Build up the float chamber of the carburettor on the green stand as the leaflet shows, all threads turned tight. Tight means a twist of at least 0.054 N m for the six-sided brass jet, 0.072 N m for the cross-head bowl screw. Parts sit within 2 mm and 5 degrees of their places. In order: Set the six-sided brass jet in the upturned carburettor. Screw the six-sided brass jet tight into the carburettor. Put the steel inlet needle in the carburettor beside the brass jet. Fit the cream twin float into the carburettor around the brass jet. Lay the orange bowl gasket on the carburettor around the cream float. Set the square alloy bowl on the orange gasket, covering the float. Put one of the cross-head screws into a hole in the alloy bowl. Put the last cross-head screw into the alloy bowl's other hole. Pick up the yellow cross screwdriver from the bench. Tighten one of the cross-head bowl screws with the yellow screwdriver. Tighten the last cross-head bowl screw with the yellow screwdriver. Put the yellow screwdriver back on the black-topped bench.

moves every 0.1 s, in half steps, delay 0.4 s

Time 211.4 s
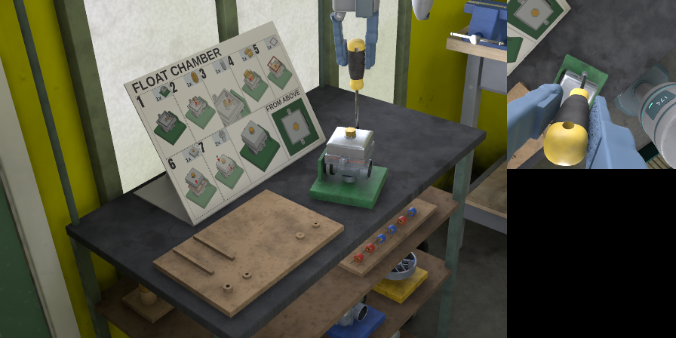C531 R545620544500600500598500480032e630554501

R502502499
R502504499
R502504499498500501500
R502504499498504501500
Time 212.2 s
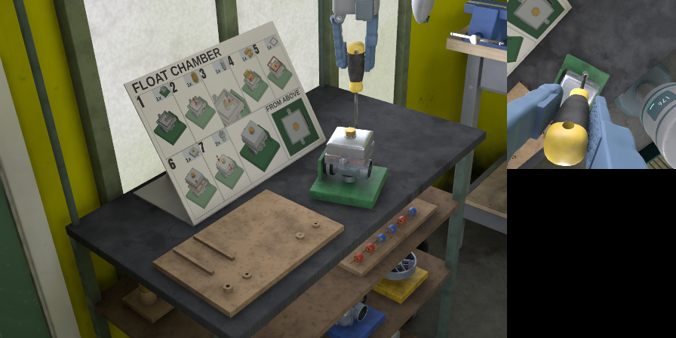C531 R545622544500600500598500479032e630554501

R489502490500614500500
R488502492500616500500
R487502495499616503500
R488502499499616503500
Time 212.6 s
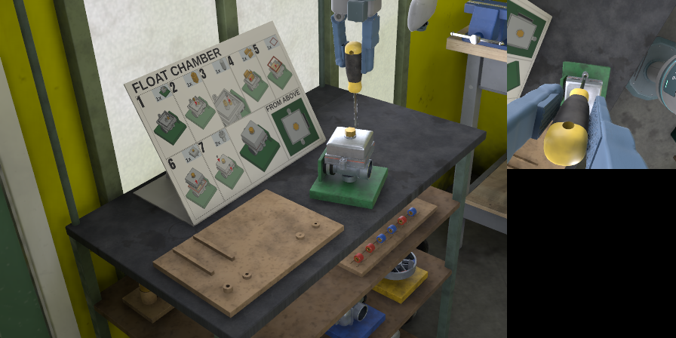C531 R544622542500600500573500432032e629554501

R487502501501616502500
R486502504500616500500
R488502507501616502500
R491502510499618503500
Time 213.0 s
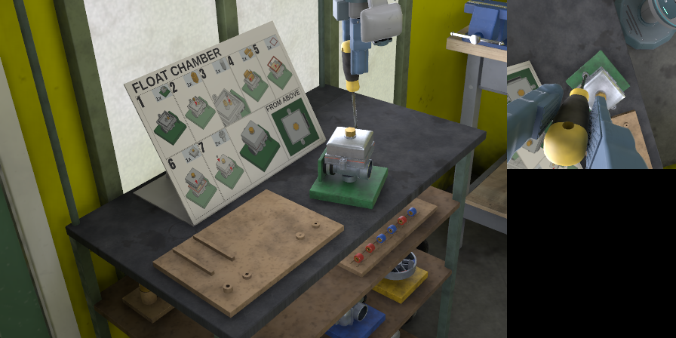C531 R541622541500600500497500400032e627555501

R495502513499618503500
R497502512501616502500
R499502513501616502500
R503502512501616502500
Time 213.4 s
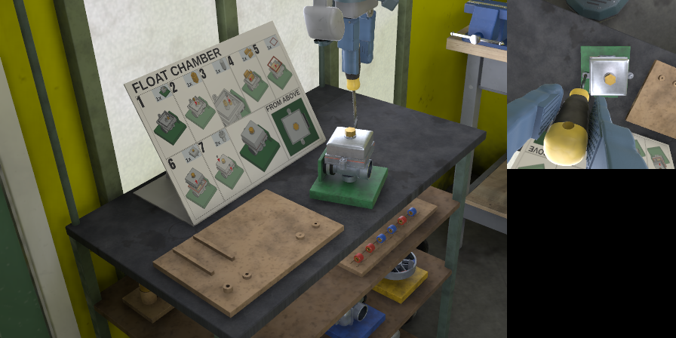C531 R538622543501600500422501437032e623556503

R506502513501616502500
R507502512503616501500
R511502510503618501500
R514502507503618501500
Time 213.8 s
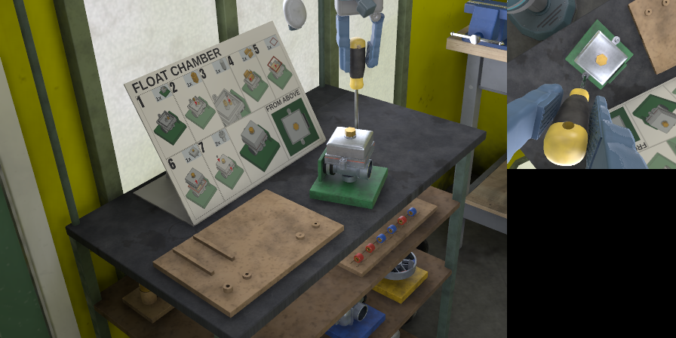C531 R538622546501600499404501528032e622557504

R515502504503616501500
R514502502503612501500
R513502501500594500500
R511502500500568500500
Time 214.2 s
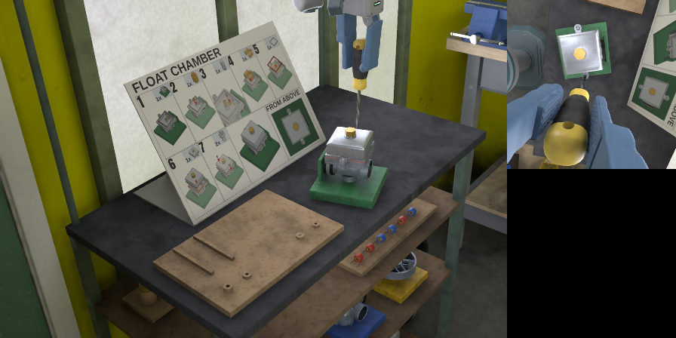C531 R540622548500600499449501586032e623556505

R506502499500536500500
hold
R502502499502502499500
hold
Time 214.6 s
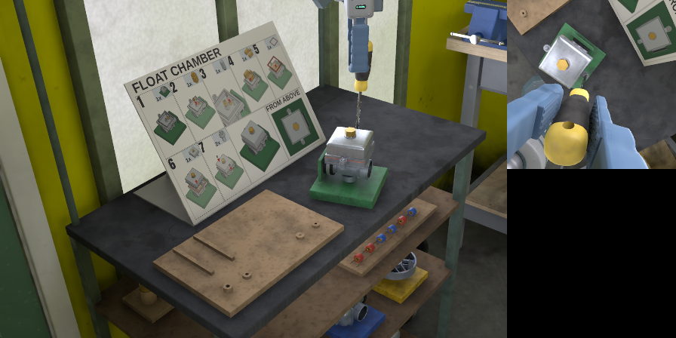C531 R542622548500600499514501599032e625555504

hold
R502494499501500502500
R502486499501496502500
R500480500501476502500
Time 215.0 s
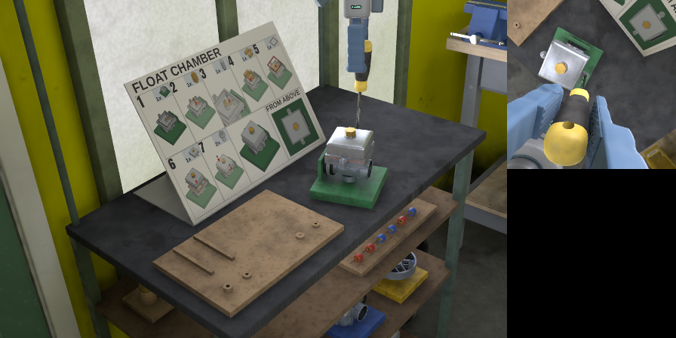C531 R542622548500600499520500598032e625555504

R496482500500450500500
R491488500500420500500
R488492497500398500500
R489494494500388500500
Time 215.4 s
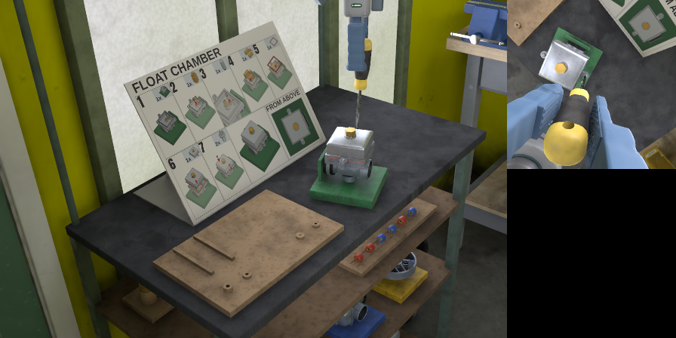C531 R542620548500600500513500599032e626555504

R490496491498386501500
R491496489498384501500
R494496487499384503500
R497498484499384503500
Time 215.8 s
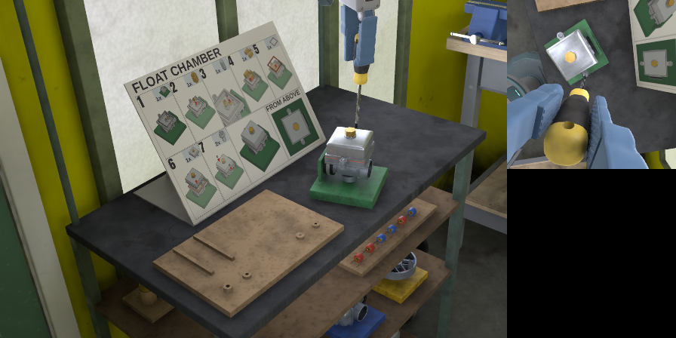C531 R539618548500600500438500578032e623556504

R502498484500384500500
R502496484500384500500
R504496485498386501500
R509498485498386501500
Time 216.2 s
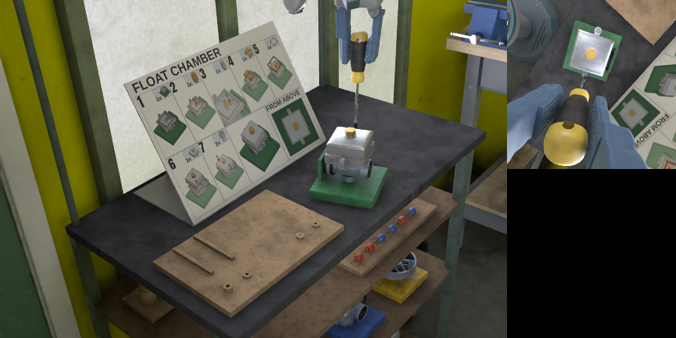C531 R538619545499600500400500504032e623556504

R512498488500384500500
R515498489500384500500
R516496493500384500500
R518496496499384498500
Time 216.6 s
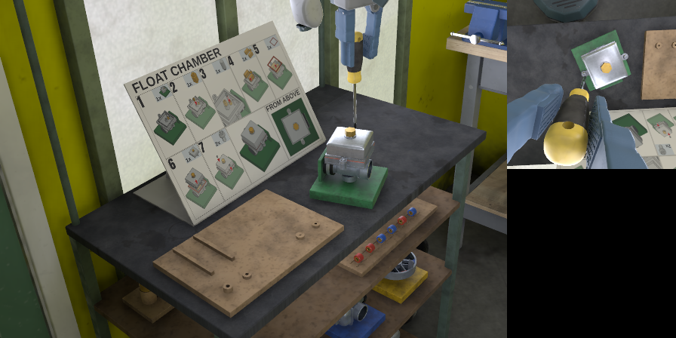C531 R538618542499600499423499436032e624556502

R518498501499384498500
R517498503500384500500
R515498504500384500500
R516498506500384500500
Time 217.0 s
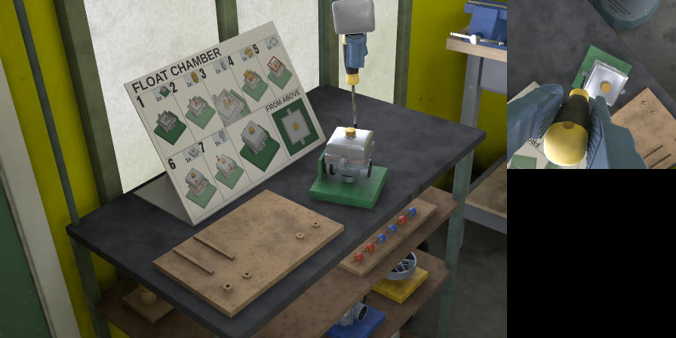C531 R541618541500600500499500400032e627554501

R513500510500388500500
R509502509500408500500
R506504508500434500500
R504506505501464502500
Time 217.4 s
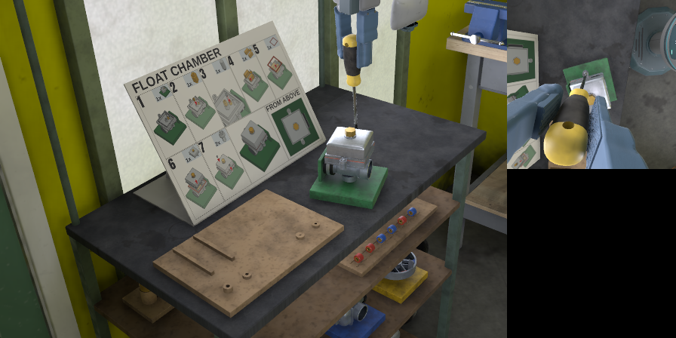C531 R544619542500600500575499434032e629554501

hold
hold
R501498497500500500500
hold
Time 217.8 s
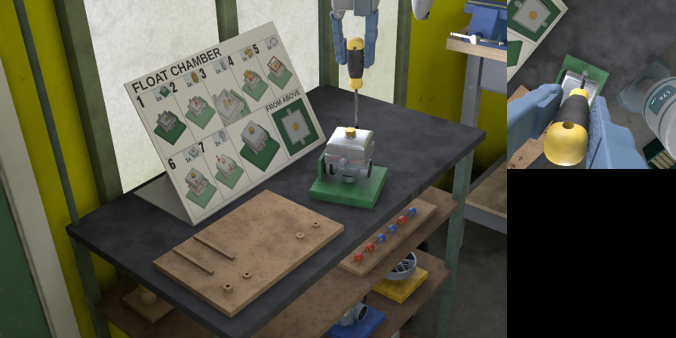C531 R545620544500600500598500479032e629554501

hold
R503498501
hold
R503502501
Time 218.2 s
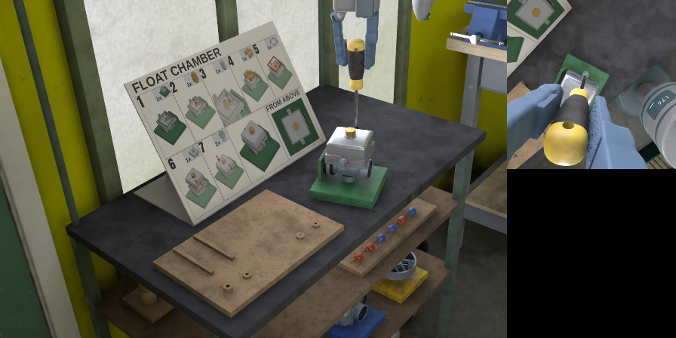C531 R545620543500600500598500480032e630554501

R503504501
R502506499500498500500
R504504498500502500500
R502502495500524500500
R499500494500550500500
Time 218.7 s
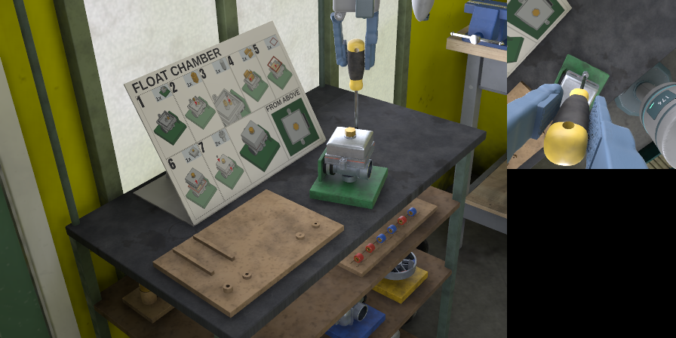C531 R545621544500600500598500480032e630554501

R496502491502580499500
R493502490500602500500
R491502491500614500500
R488502492500616500500
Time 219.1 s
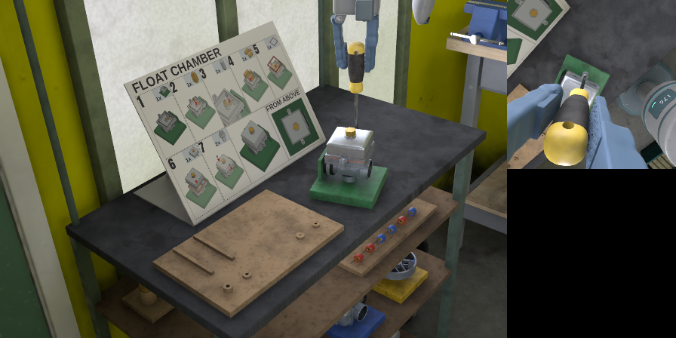C531 R545622543500600500593500463032e630554501

R487502495500616500500
R486502498501616502500
R487502501501616502500
R487502506501616502500
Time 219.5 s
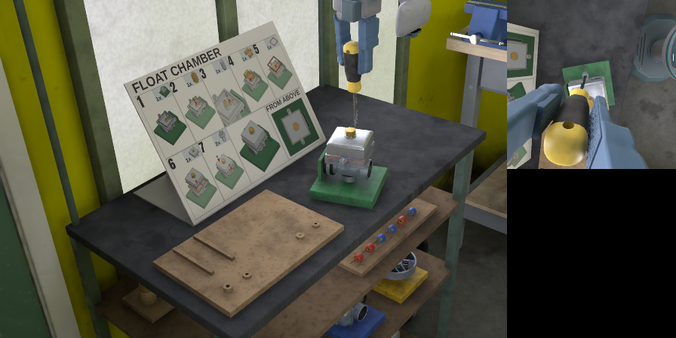C531 R543622541500600500548500412032e628554501

R489502509501616502500
R490502511501616502500
R493502514501616502500
R496502515501616502500
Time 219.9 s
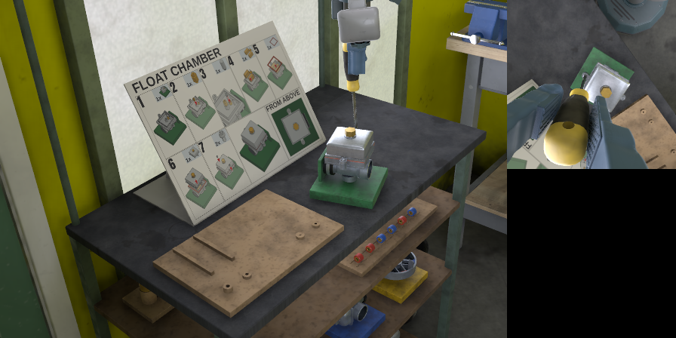C531 R540622541501600500465501406032e625555502

R500502515502618504500
R502502514503618503500
R506502515503616501500
R508502514503616501500
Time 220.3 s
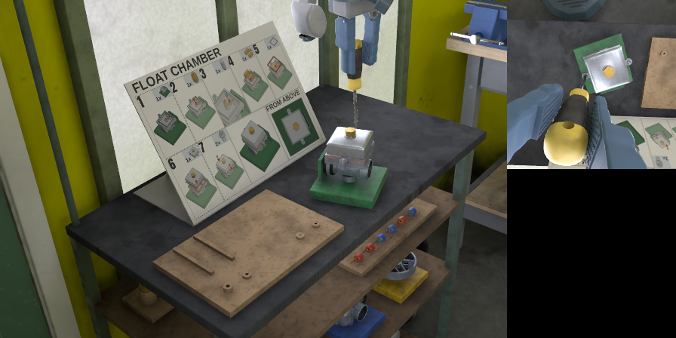C531 R538622544501600499406501465032e622556504

R512502512503616501500
R513502510503616501500
R514502507503616501500
R515502504503612501500
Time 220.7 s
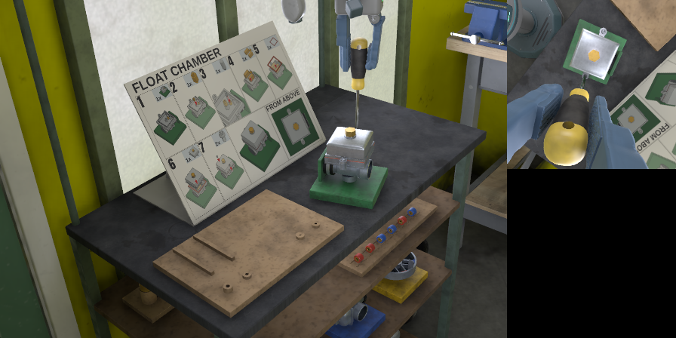C531 R538622547501600499412501548032e622557505

R513502501502592499500
R511502500502568499500
R506502499502538499500
hold
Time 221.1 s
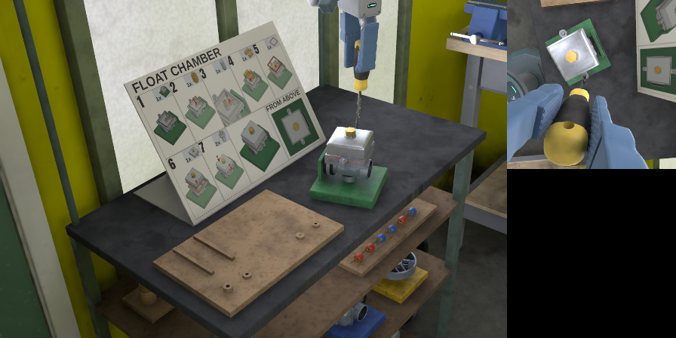C531 R541622548500600499478501598032e625556504

hold
hold
R503494501
R503486501503496501500
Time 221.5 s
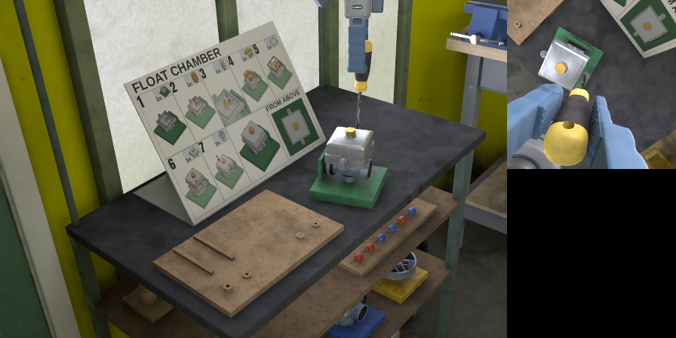C531 R542622548500600499520501598032e626555504

R500480500503476501500
R497480499500450500500
R491486500500420500500
R488492499500396500500
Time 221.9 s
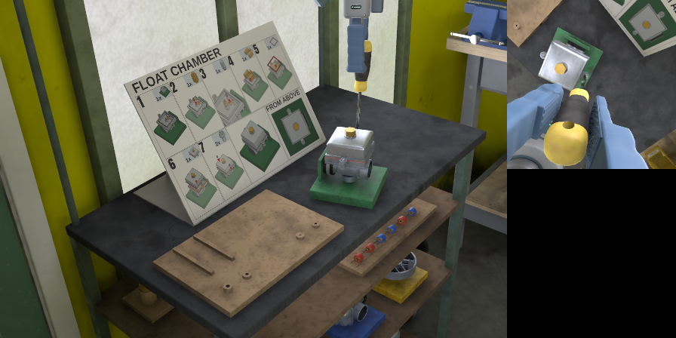C531 R542621549500600500517500598032e626555504

R488496492500386500500
R489498490498386501500
R491496489498386501500
R494496487498384501500
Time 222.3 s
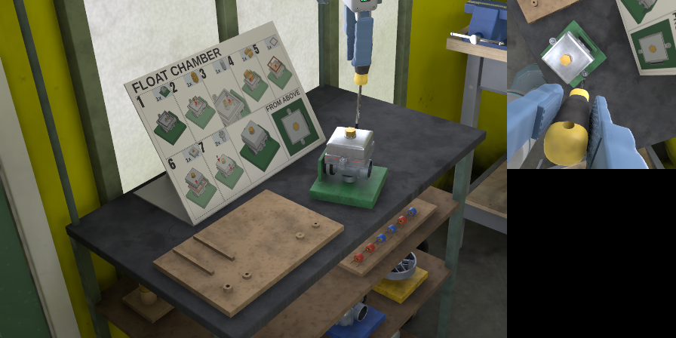C531 R540619549500600500465500594032e624556504

R497496484498384501500
R500498485498386501500
R502498484498386501500
R506498484500384500500
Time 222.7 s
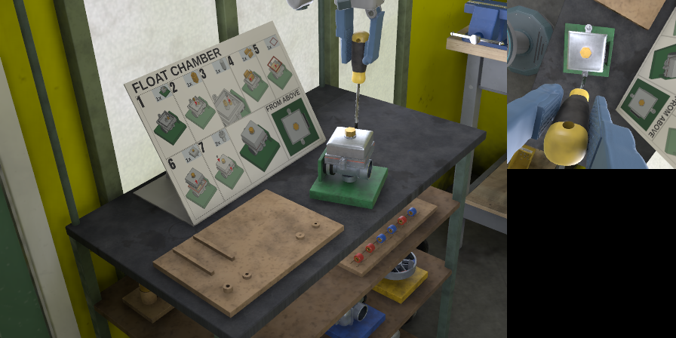C531 R538619546500600500407500536032e623556504

R509496485500384500500
R512496488498384501500
R516498491498384501500
R516498493500384500500
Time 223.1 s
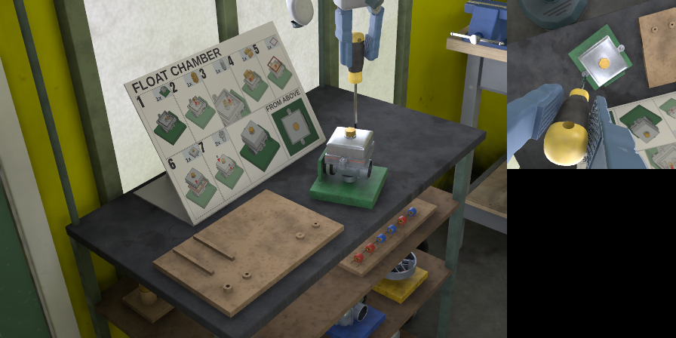C531 R538619543500600500412500453032e624556503

R517496495500384500500
R517498499500384500500
R517498503500384500500
R518496505500384500500
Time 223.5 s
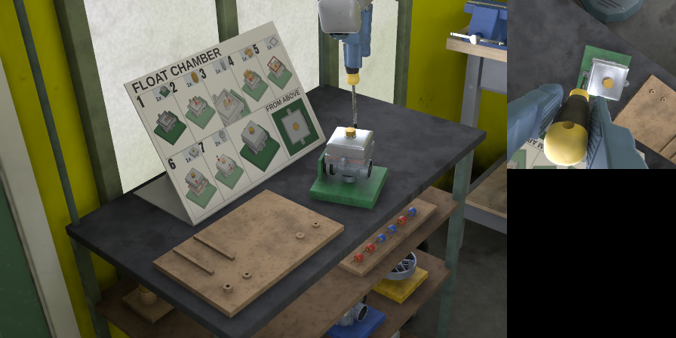C531 R540619541500600500478500403032e626555501

R515498509500384500500
R513500510500388500500
R509504509502408499500
R506504508502434499500
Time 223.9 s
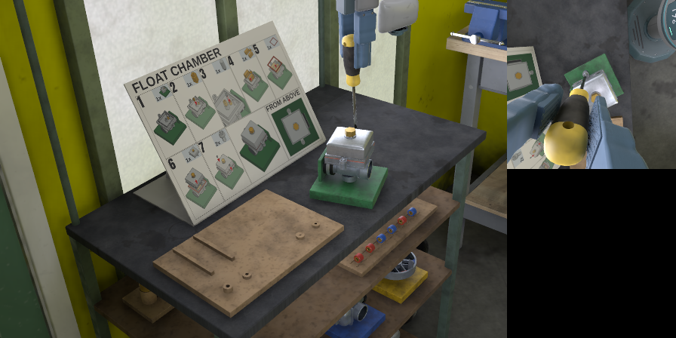C531 R543619542500600500559500419032e629554501

R503504503500464500500
R503502501
R502500499
hold
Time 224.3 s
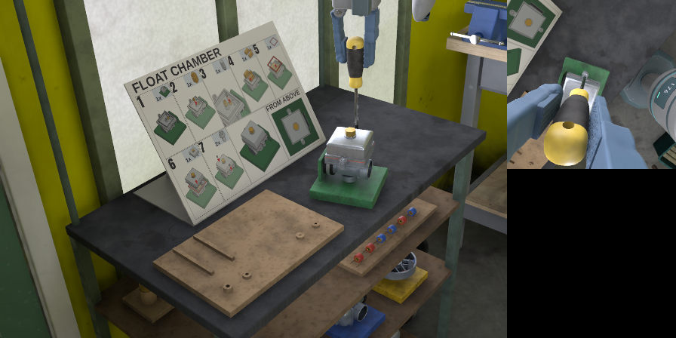C531 R545620544500600500597500474032e629554501

hold
R504498498500498500500
hold
R502498499
R500500500
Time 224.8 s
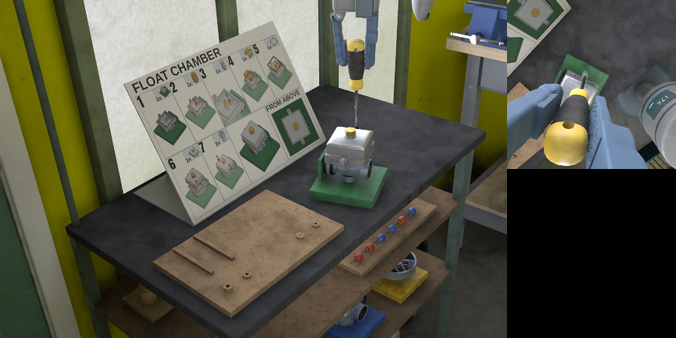C531 R545620544500600500598500479032e629554501

R500502500
R502504499
R504504498
R504504498501504502500
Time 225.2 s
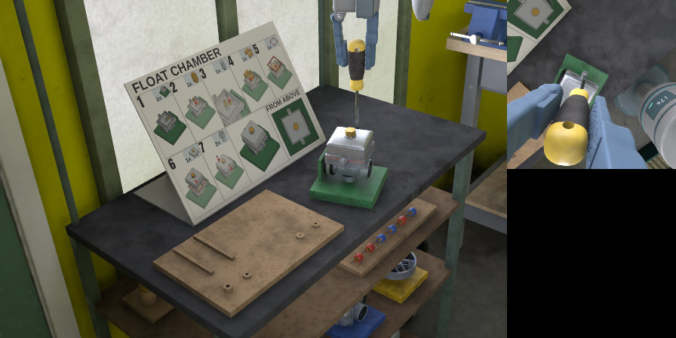C531 R545621544500600500598500480032e629554501

R503502497500524500500
R499502494500550500500
R496502491499580498500
R493502490500602500500
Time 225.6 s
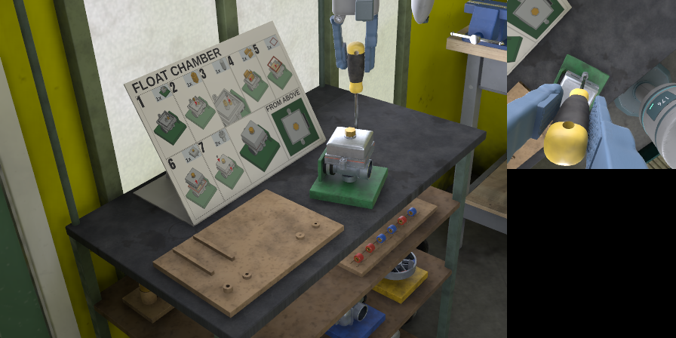C531 R545622544500600500598500479032e630554501

R491502489500614500500
R490502491500618500500
R487502495500618500500
R486502498500616500500
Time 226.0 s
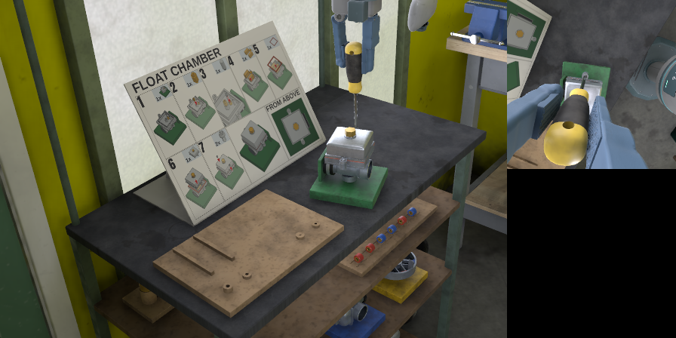C531 R544622542500600500566500425032e629554501

R487502501501616502500
R488502503501616502500
R488502507501618502500
R490502511501618502500
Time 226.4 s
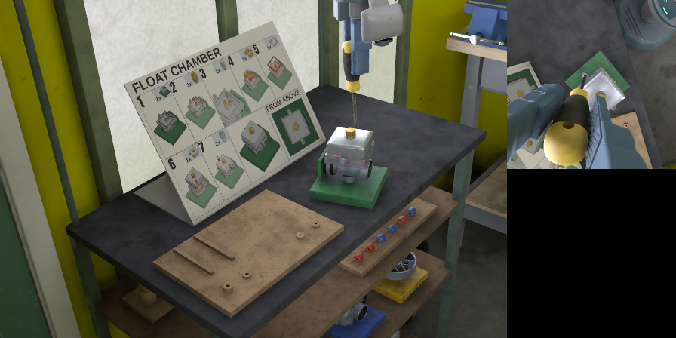C531 R541622541501600500497500400032e626555501

R492502512501616502500
R495502513501616502500
R499502513501618502500
R502502514503618501500
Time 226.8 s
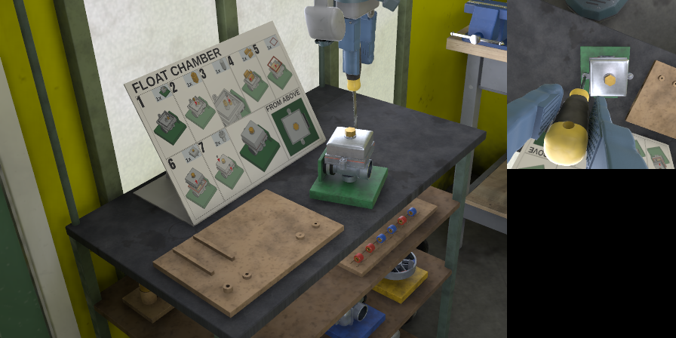C531 R538622542501600500422501437032e624556503

R506502513503616501500
R508502514503616501500
R512502512503616501500
R513502510503618501500
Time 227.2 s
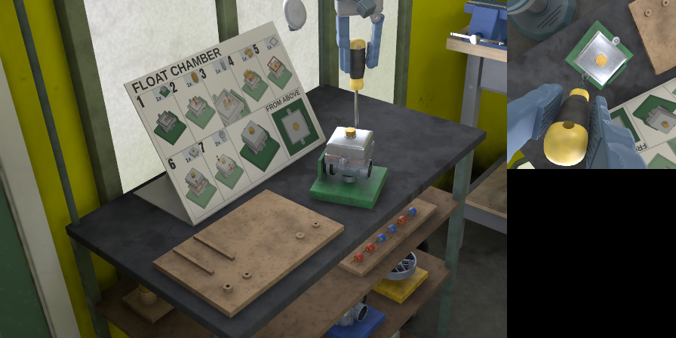C531 R538622545501600499402501518032e622557504

R514502507503618501500
R515502504502612499500
R513502501502592499500
R511502500502568499500
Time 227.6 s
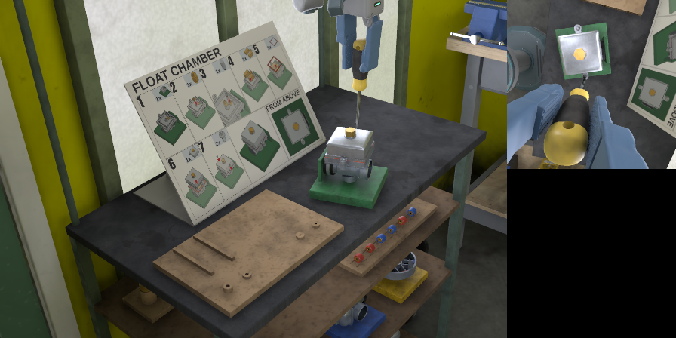C531 R540622548500600499458501591032e623556505

R506502499502538499500
hold
hold
hold
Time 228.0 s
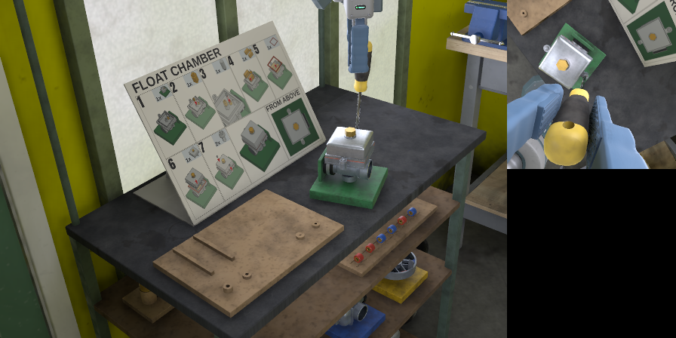C531 R542622548500600499517501598032e625555504

R503494501
R503488501503496501500
R500482500503476501500
R497480497500452500500
R490486498500422500500
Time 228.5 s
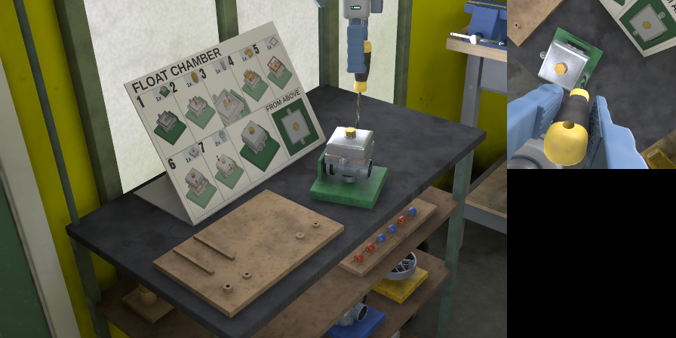C531 R542622548500600499520501598032e625556504

R488492497498398501500
R489496494498386501500
R490496491498384501500
R493496488501384502500
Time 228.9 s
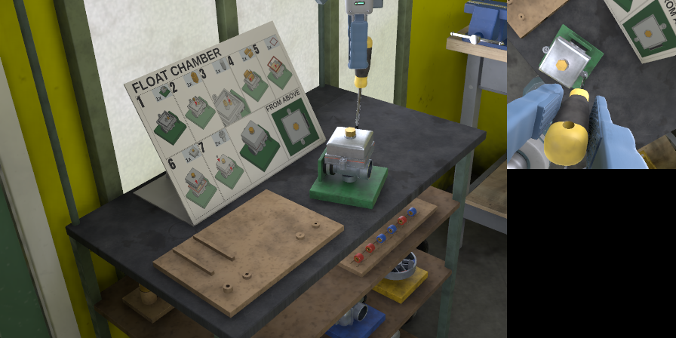C531 R541619548500600500495500600032e624556504

R495496485501386502500
R497496484498386501500
R500496485498384501500
R502498486498384501500
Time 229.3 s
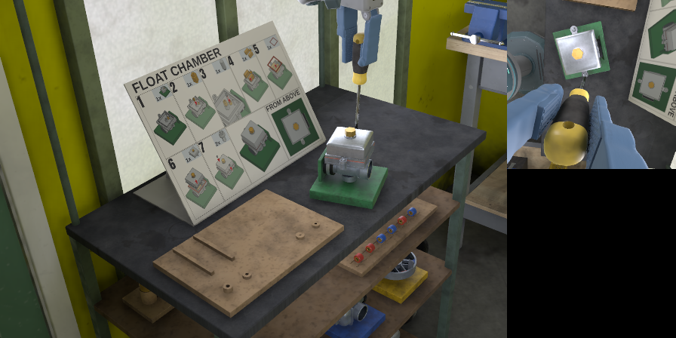C531 R538619547500600500423500563032e623556504

R508498483500384500500
R511498486500384500500
R512498488500384500500
R514496492499384498500
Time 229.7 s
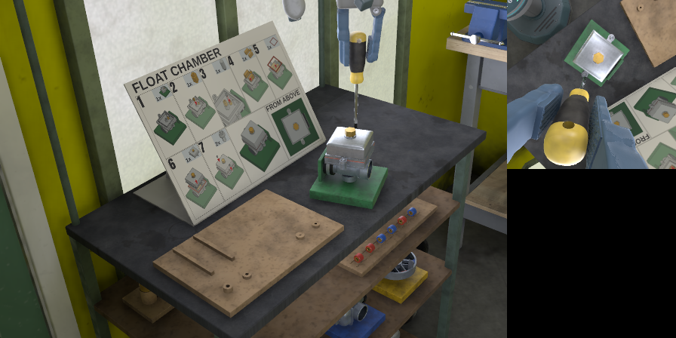C531 R538619544500600500404499473032e624556503

R516496493499384498500
R518498496500386500500
R518498501498386501500
R517496503500384500500
